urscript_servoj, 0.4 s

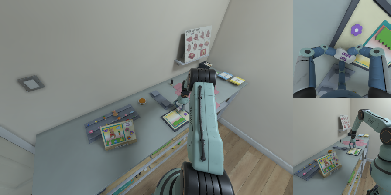R joints 47 59 74 5 45 -140, 407 -452 30, -1 0 -100, 1 100 0, 34, tips 0 -25 132, 21 11 133, -24 12 133. Torso joints 312. Base. Camera 38 164 769, 60 -41 -68, -56 -83 0
servoj([0.8157, 1.0229, 1.2847, 0.0840, 0.7820, -2.4352])
rq_move(194)
set_thumb([0.000, -0.025, 0.132])
set_index([0.021, 0.011, 0.133])
set_middle([-0.024, 0.012, 0.133])
set_torso([0.312])
set_base([0.000, 0.000, 0.0000])

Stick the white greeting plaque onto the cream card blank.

servoj([0.8129, 1.0354, 1.2895, 0.0855, 0.7599, -2.4476])
rq_move(221)
set_thumb([0.000, -0.025, 0.131])
set_index([0.017, 0.010, 0.131])
set_middle([-0.020, 0.011, 0.131])
